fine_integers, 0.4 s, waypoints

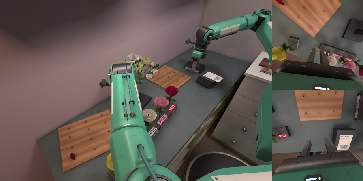R 483 -302 195, 0 0 -100, -10 -100 0, 47. L 622 247 207, 1 0 -100, 4 -100 0, 18. Base. Camera 349 553 687, 44 -62 -65, -83 -56 -3
48275,-30237,19547,-31358,1505,-75,4681,62196,24742,20675,31405,699,145,1815,0,0,0

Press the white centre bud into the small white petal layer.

48265,-30257,19573,-31361,1503,-87,4681,56603,18107,22211,31364,-1335,30,1473,-2,-6,-2
